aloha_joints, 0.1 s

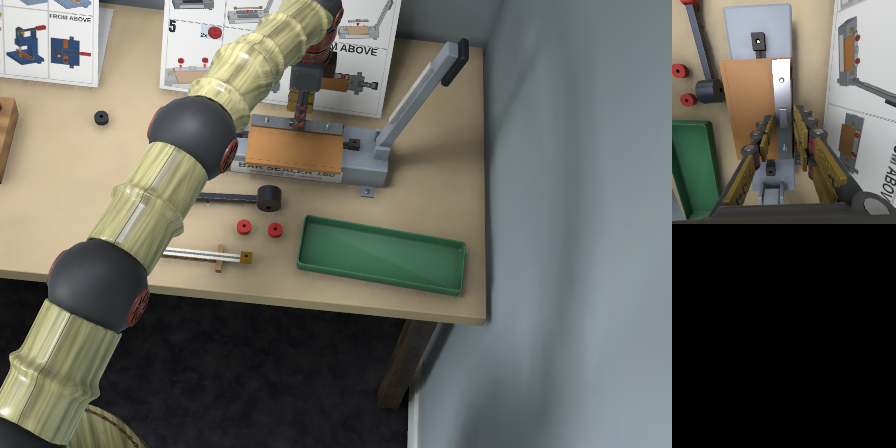R joints 43 65 10 40 0 65 68, 637 -561 104, 0 1 -100, 93 -36 -1, 30. Torso joints 286. Camera -391 -116 1665, 44 -24 -86, -30 -95 11
[0.749, 1.142, 0.170, 0.702, 0.007, 1.131, 1.186, 0.22, 0.286]

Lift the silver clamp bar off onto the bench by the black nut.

[0.750, 1.143, 0.177, 0.707, 0.007, 1.115, 1.186, 0.22, 0.286]
